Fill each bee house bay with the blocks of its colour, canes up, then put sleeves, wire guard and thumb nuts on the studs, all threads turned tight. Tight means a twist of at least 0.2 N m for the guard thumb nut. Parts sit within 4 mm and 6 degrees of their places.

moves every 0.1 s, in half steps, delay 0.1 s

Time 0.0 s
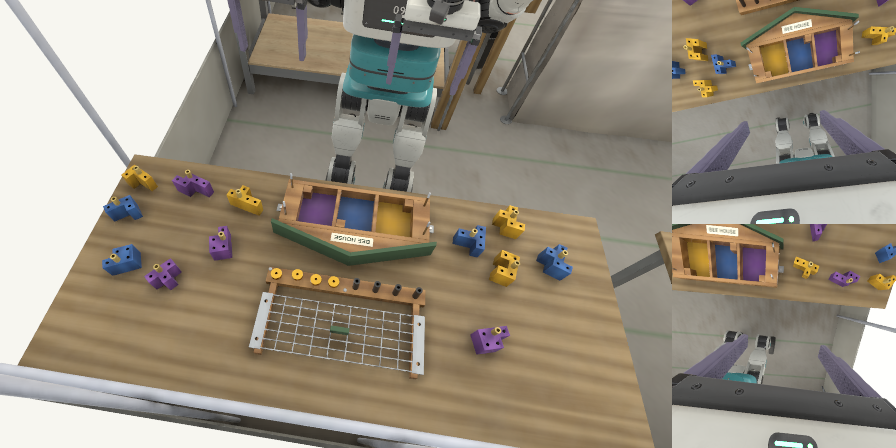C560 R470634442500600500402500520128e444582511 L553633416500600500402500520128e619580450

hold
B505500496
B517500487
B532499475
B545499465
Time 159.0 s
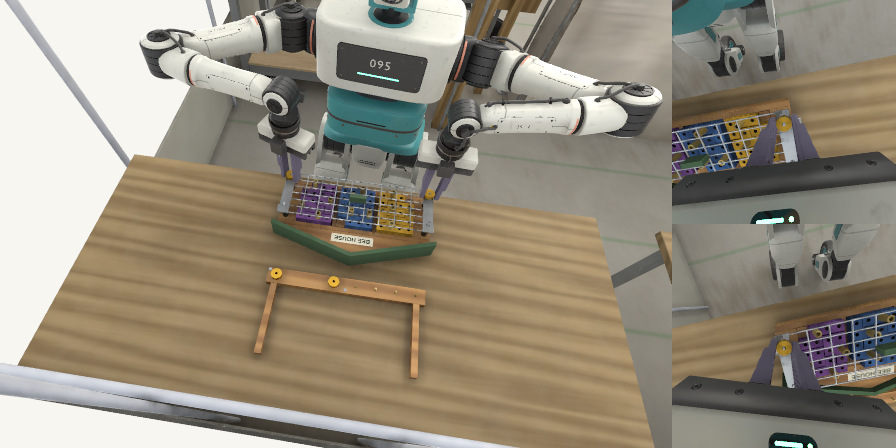C560 R479696400500600500574500433025e411631434 L571696388500600500592500460027e645618384

R502500502502616500510e502492498 L500498500500618500500e502506500
R502500502502616500500 L500500500500618500500
R502500502500608500500 L502500500500610500500
R502500502500568500500 L500500500500572500500
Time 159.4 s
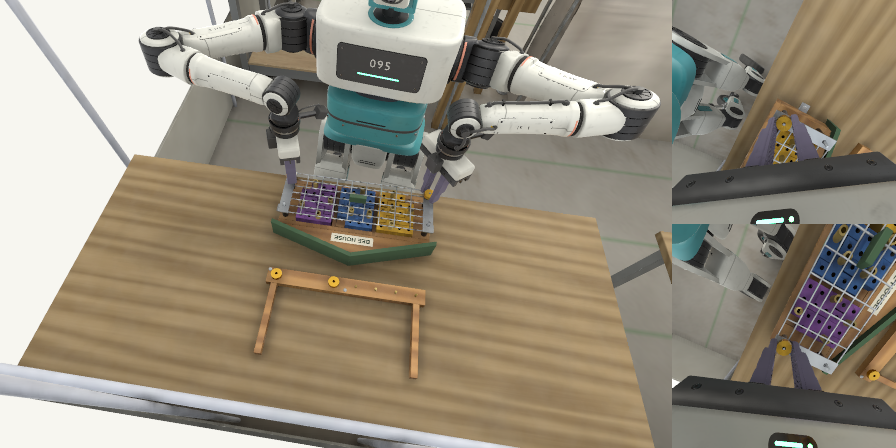C560 R479697401500600500499500400035e411630434 L571696388500600500530500405026e645620384

L500500500
R498500498500504500500
hold
hold
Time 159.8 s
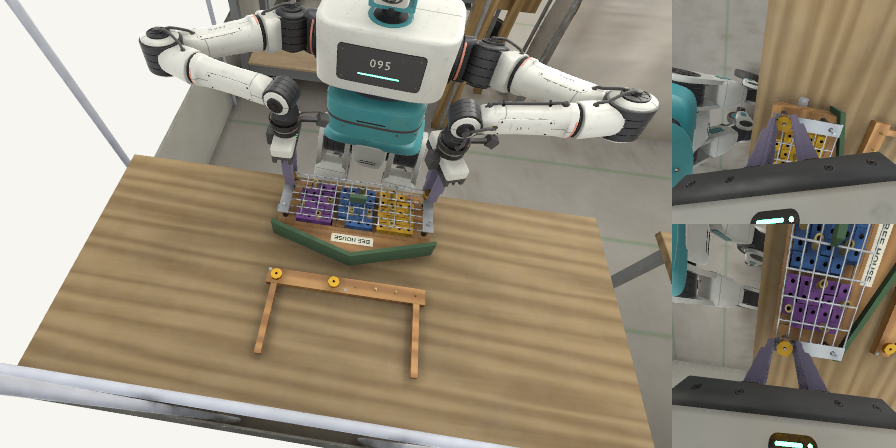C560 R479697401500600500488500401035e411630434 L571696388500600500519500402025e645621384

hold
R500500500500452500500 L500500500500502500511
R500500500500402500500e502498498
R500500500500384500500
R502500500500384500500
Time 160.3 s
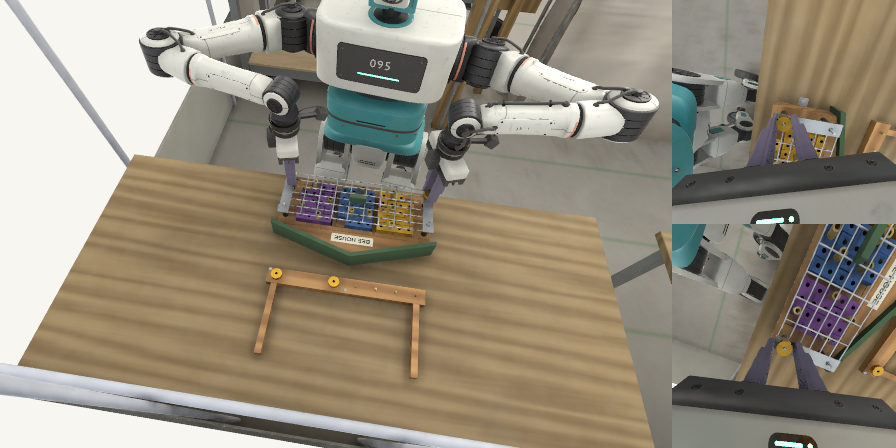C560 R479697401500600500533500406035e411630434 L571696387500600500519500402036e645620384

R500500500500384500500
R500500500500384500500 L500498500
R500500500500384500500e500500500 L500486500
R500500500500384500500 L498472500500498500500e499478506
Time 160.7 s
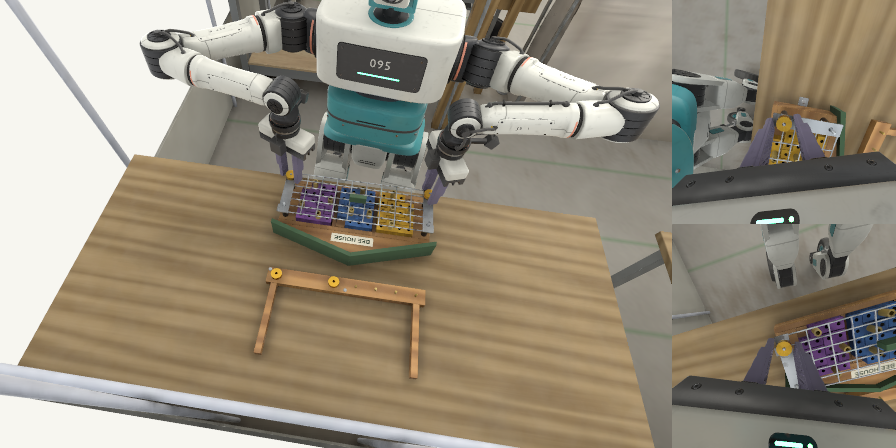C560 R479697401500600500594500465035e411631434 L571696388500600500518500402036e645620384

R500500500500384500500 L489464492500488500500e490476498
R500500500500384498500 L477464480500476500510e477474490
R500500500500384498500 L459478463500458500500
R500500500500384500500 L442492448500440500500
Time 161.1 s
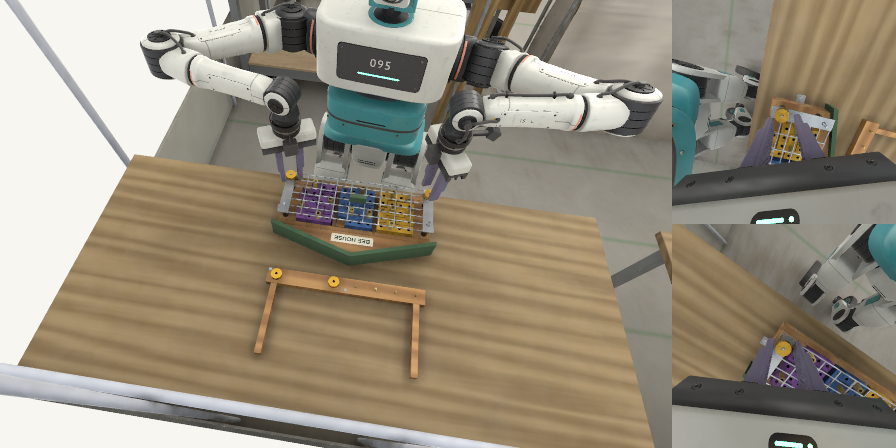C560 R479697401500600500592500539035e411632434 L568689386500600500527500404036e643616384

R500500500500382500500 L431500438500426500500
R500500500500382500500 L424502433500420500500e423482463
R500500500500384500500 L420500430500418502500e420482469
R500500500500384498500 L420500430498416502500e419486473
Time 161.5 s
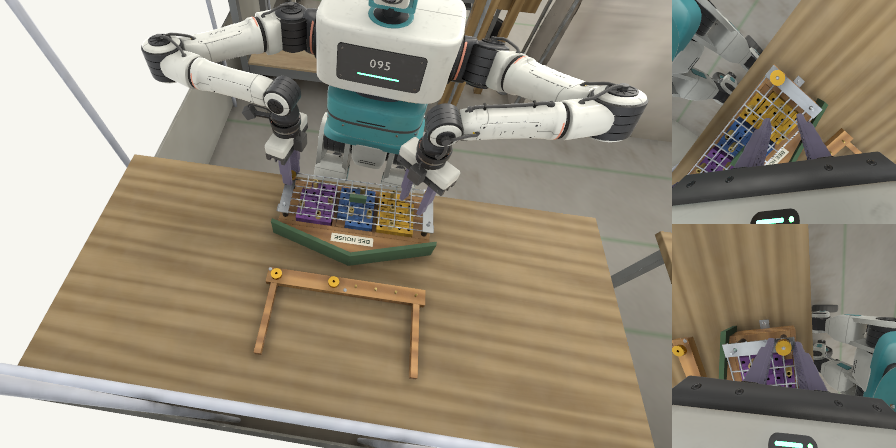C560 R479696401500600500528500596035e411633433 L554688373501600501572500430046e628612376

R500500500500384498500 L422500429498416500500e417490476
R500500500500384500500 L420500428498416500500e414494480
R500500500500384500500 L420502428498416502500e413498486
R500500500500384500500 L420504428498416502500e412502490
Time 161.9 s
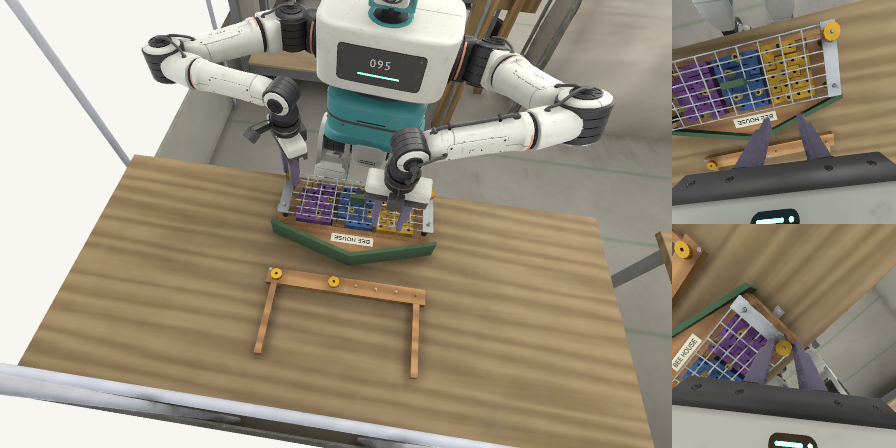C560 R479696401500600500436500577035e411635433 L535688356501600501600499494046e604610370

R500500500500384500500 L420514430498418502500e408510493
R500500500500384500500 L422530431498418502500e406524495
R500502500500384500500 L430552434498424502500e407540497
R500500500500384498465 L439568441498432500500
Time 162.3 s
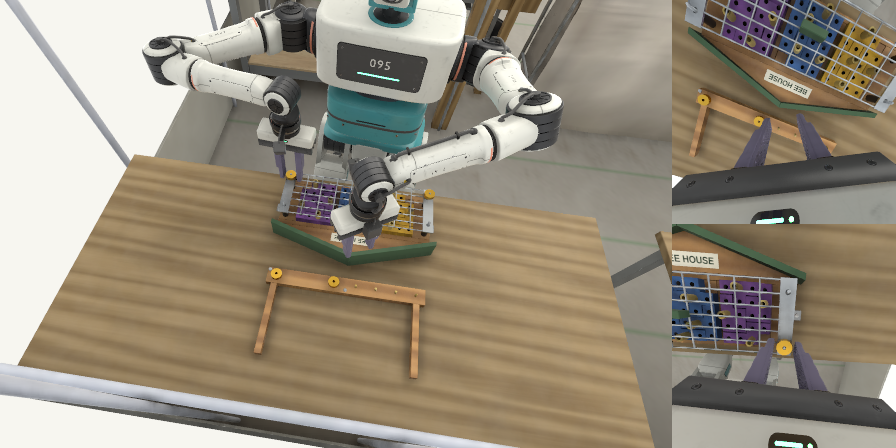C560 R479696401500600500401500511035e411635433 L519691343500600501588499547046e589613369

R500500500500384498500e500502502 L452570458498450502500
R498500500500392500500 L468562471498468502500
R500500500500432500500 L486546484498484502500
R502500500500474500500 L497530493
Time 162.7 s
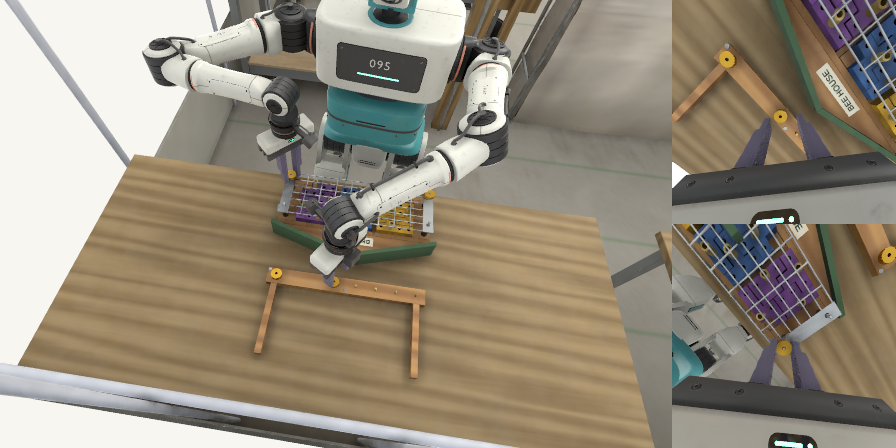C560 R479697401500600500430500428025e411636434 L508707333500600501562499578046e572625369

hold
L502504500
hold
hold
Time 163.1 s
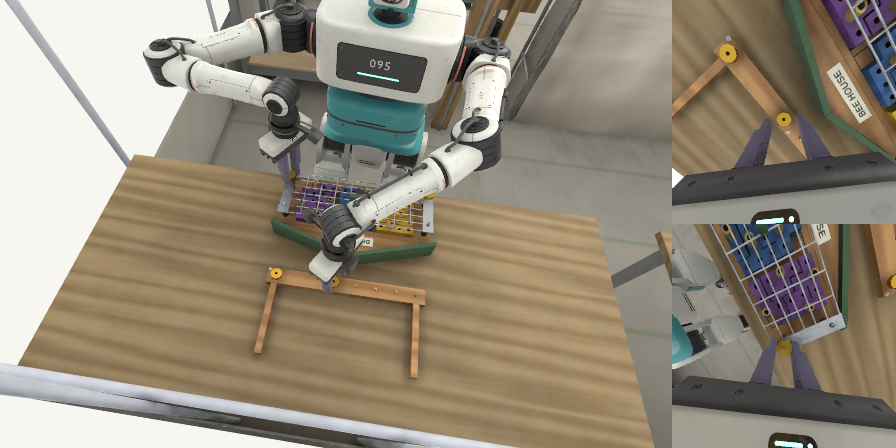C560 R479697401500600500434500425025e411636433 L508709332500600500562500579046e572626369

R502500500500550500500 L500504500500500500497
R502498500500598500500e500494500 L498512500
R502498500500616500500 L498518502
R502498500500618500500 L500520500
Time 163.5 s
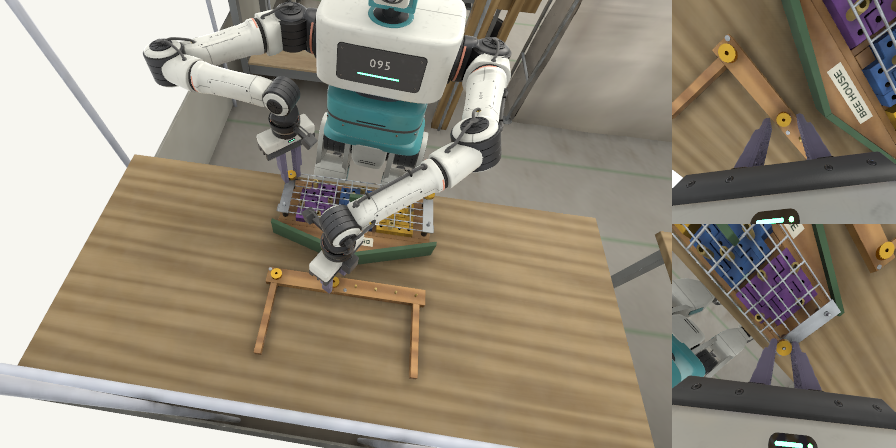C560 R479697401500600500407500462025e411636433 L508711332500600500562500579046e572627369

R502498500500616500500e500492500 L502518500e502508500
R502498500500616500500 L500512500500500500460
R500498500500618500500 L500506500500500500460
R500498500500618500500 L500502500500500500474
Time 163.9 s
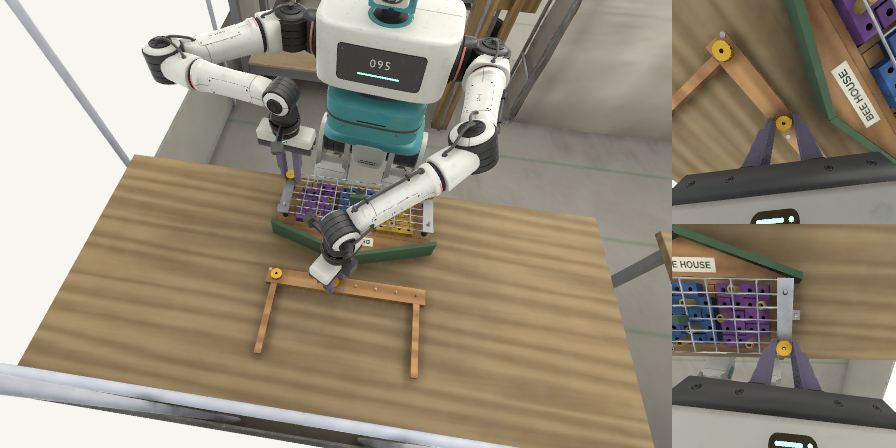C560 R479697401500600500407500537025e411635434 L508714332500600500562500579026e572629369

R500498500502616500500e500494500
R500498500502616500500
R500498500500616502500
R500498502500616502500e500488500
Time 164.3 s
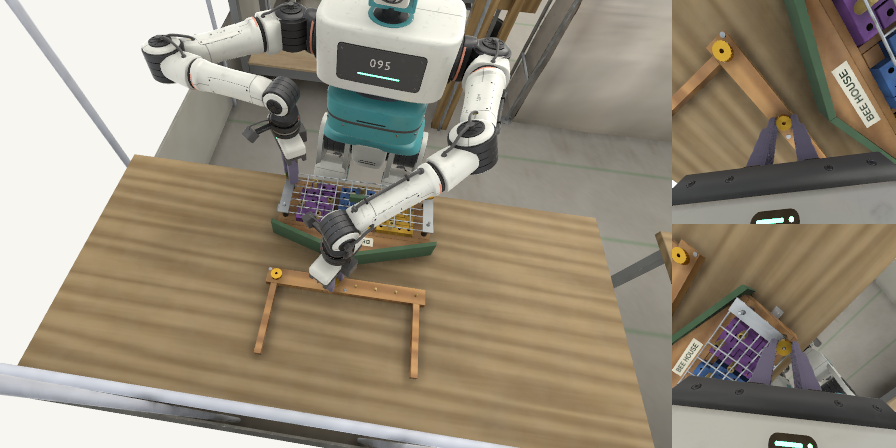C560 R479697401501600500469500595025e411634434 L508714332500600500562500579026e571629369

R500498502502616500500
R500498502502618500500
R500496502500618500500
R500496502500616500500
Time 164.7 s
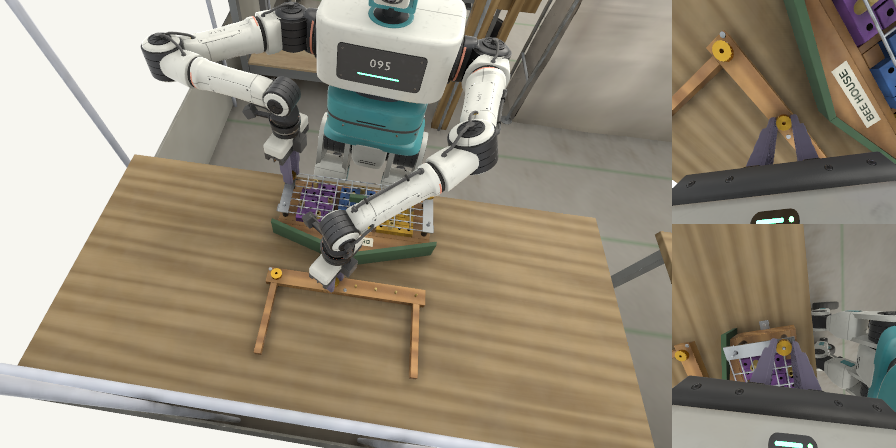C560 R479697400500600500562500578025e411633434 L508714332500600500562500579026e571629369

R500496502502616500500e500492500
R500496502502616500500
R500496502500616500500
R502496502500618500500e500488502
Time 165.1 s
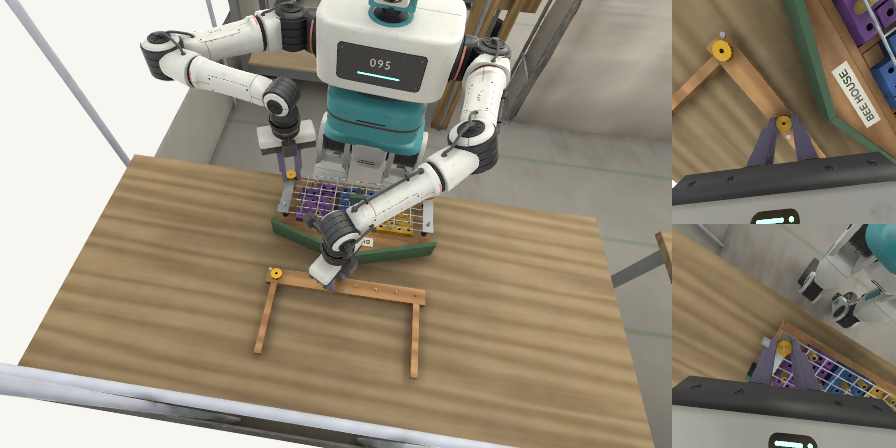C560 R479697400500600500600500503025e411632434 L508714332500600500562500579026e571628369

R502496502502618500500
R502496502502616500500
R502496502500618500500
R500496500500620500500
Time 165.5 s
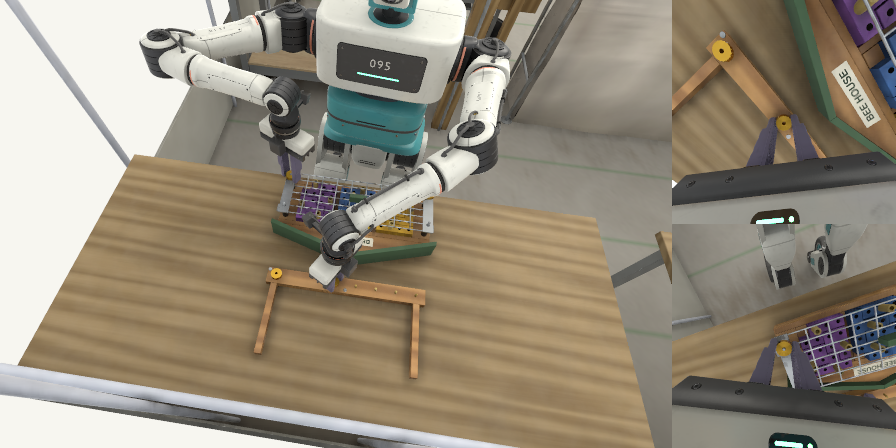C560 R479697401500600501575500433027e411631434 L508714332500600500562500579026e571629369

R498498500500618500500
R498498500500610502500e500488500
R500500502502570500500
R500500502502526500500
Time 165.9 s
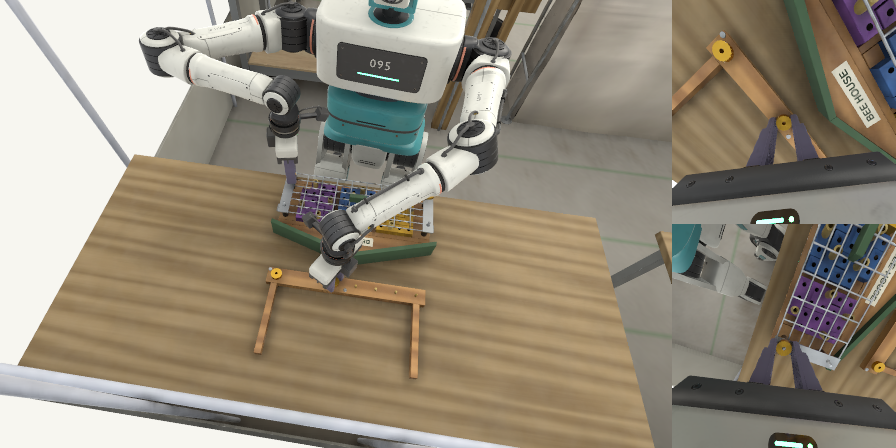C560 R479696401500600499492499400026e411629434 L508714332500600500562500579026e571629369

hold
hold
R500500502500502500511 L502492502500498500500
L504478503500494500500
